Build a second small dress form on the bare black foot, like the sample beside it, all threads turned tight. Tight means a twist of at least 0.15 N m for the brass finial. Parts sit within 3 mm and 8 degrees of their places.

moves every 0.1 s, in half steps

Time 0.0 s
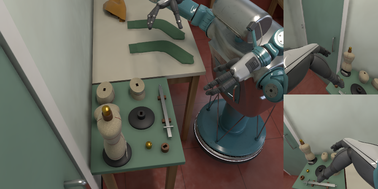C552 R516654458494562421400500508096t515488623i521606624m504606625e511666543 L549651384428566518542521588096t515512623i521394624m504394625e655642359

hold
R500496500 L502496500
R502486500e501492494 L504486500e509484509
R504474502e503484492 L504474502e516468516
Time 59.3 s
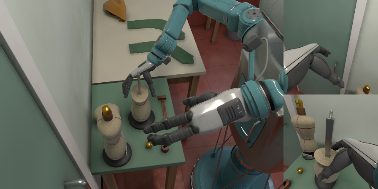C552 R489700410499582443400500501096t515490624i524604625m507604626e549651501 L509603318436567538566521572096t515512623i521394624m504394625e616583276

R500474516t500496499
R500466522502498500500
R497462526504494502500
R493460525507488505500
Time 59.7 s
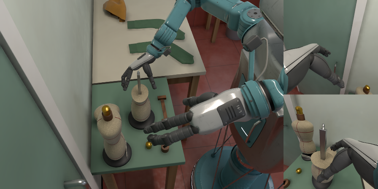C552 R489693415500583444400499499096t515488623i523604625m507606626e553648503 L509603318436567538566521572096t515512623i521394624m504394625e616583276

R488462521511482507500
R482468514517474508500
R477476507521468510500
R474486501524460515500
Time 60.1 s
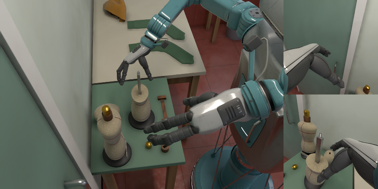C552 R485687418504590456403493478096t515488623i523604625m507606626e552644503 L509603318436567538566521572096t515512623i521394624m504394625e616583276

R470494497528454519500
R468498494528452521500
R469504492526450521500e463488472
R469508490526450521500
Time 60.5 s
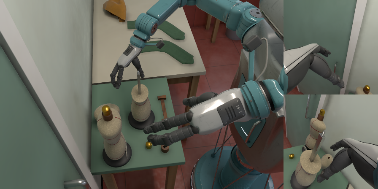C552 R479687417502597475418488445096t515488623i523604625m507606626e546642499 L509603318436567538566521572096t515512623i521394624m504394625e616583276

R467514490524450523500
R467520490521450525500
R469524490519450526500
R469530488519448526500
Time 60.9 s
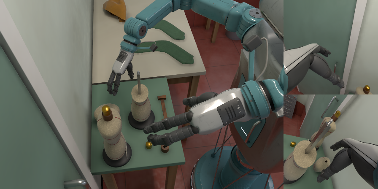C552 R472692416492599489445486418096t515488623i523604625m507606626e539644493 L509603318436567538566521572096t515512623i521394624m504394625e616583276

R469532486517448528500
R470538484515450530500
R469540486515450530500
R471544487515450532500
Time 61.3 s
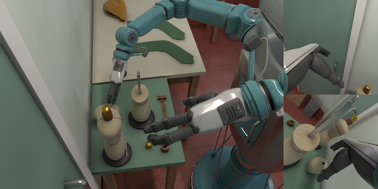C552 R465699413475597493481488402096t515488623i523604625m507606626e534649486 L509603318436567538566521572096t515512623i521394624m504394625e616583276

R473546487513450532500e481528470
R475544487511454529500
R477540487511460527500
R481536490507466523500
